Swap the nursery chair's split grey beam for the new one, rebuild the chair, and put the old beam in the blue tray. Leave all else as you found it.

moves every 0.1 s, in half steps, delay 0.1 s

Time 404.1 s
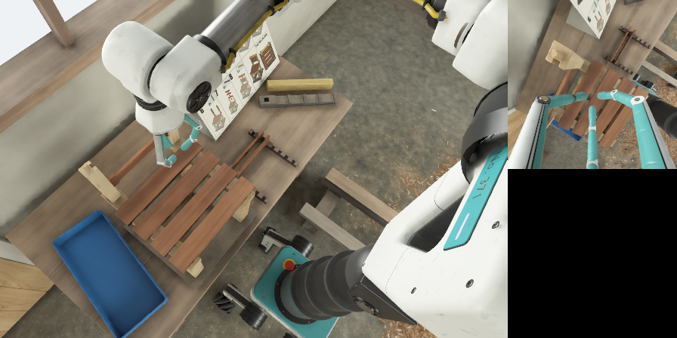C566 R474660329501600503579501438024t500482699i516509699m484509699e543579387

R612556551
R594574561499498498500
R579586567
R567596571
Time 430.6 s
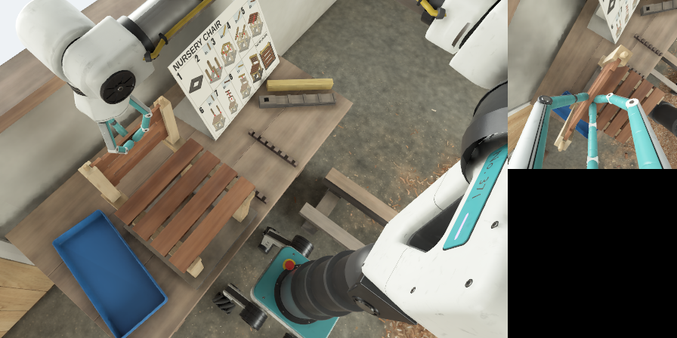C566 R448650330501600507583503444012t500484699i507507699m491506698e524566374

Rt500501500i505501500m496501501
R500496497
R500478497t500501500
R502458499
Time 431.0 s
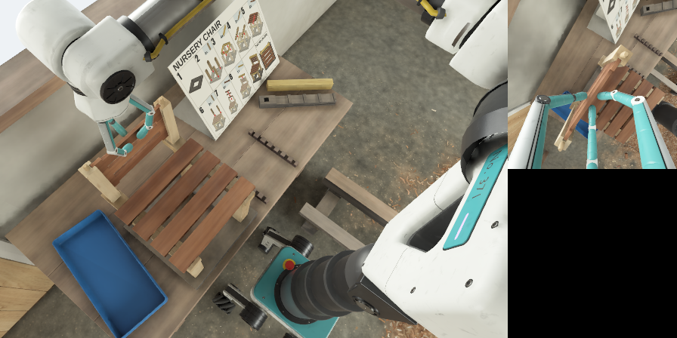C566 R448650330501600507583503444023t500482699i515509699m485509699e524566374

R511442505
R523440516499502498500t500496500i503502500m497502500
R546446538500506500500t500491500i508504500m492505500e543464541
R567456561500512500500t500488500i511506500m489506500
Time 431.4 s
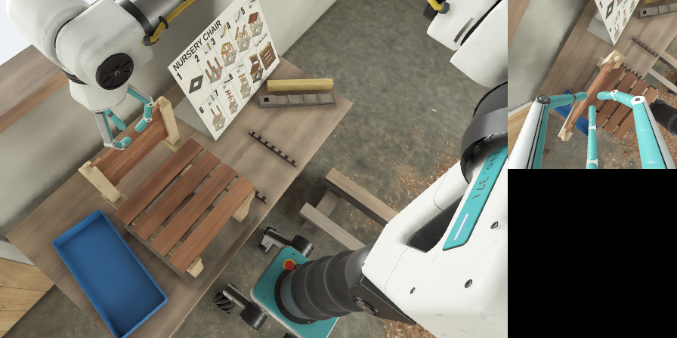C566 R449642331501600507583503444024t500481699i516510699m484509699e525562375

R588472577500516500500
R598488588498518501500
R602506590497520500500m499501500
R599522589499520498500
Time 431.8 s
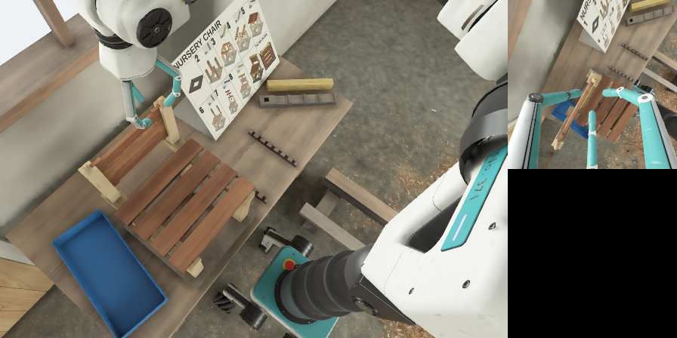C566 R461637343501600507578504437049t500469699i527515699m473515699e539558386

R595540587500520500500e613516553
R591554585500520500500
R588564580500520500500
R584572578500520500500
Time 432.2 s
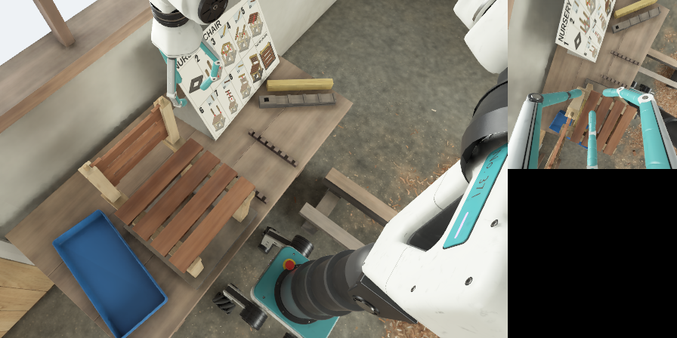C566 R478643358501600506570503429049t500469699i527516699m473515699e558561396

R583580576500520500500
R579584574500520500500
R581586573500520500500
R578586572498520501500
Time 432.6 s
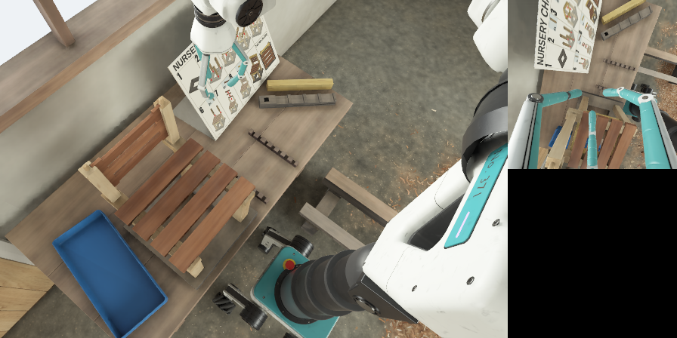C566 R491656371501600505561503421049t500469699i527516699m473515699e575567400

R579586574498520501500e591526504
R580584576498520501500e586522501
R580582576501520502500e582516499
R582582575501520502500
